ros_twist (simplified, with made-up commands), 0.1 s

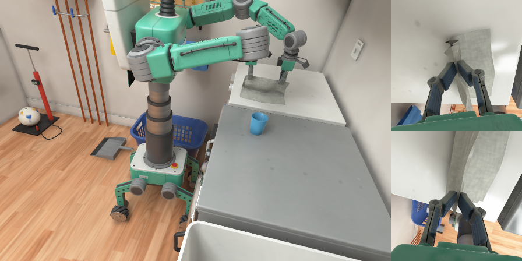R 453 103 941, 17 13 -98, -9 -98 -15, 4. L 607 88 940, 3 15 -99, -10 -98 -15, 4. Base. Camera 256 -1084 1455, -4 80 -60, 99 10 7

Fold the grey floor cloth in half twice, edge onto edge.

right_twist: {linear: {x: -0.009, y: -0.083, z: -0.058}, angular: {x: 0.14, y: -0.02, z: -0.04}}
right_gripper: {position: 0.000}
left_twist: {linear: {x: -0.010, y: -0.087, z: -0.061}, angular: {x: 0.15, y: 0.00, z: 0.00}}
left_gripper: {position: 0.000}
cmd_vel: {linear: {x: 0.000, y: 0.000}, angular: {z: 0.00}}
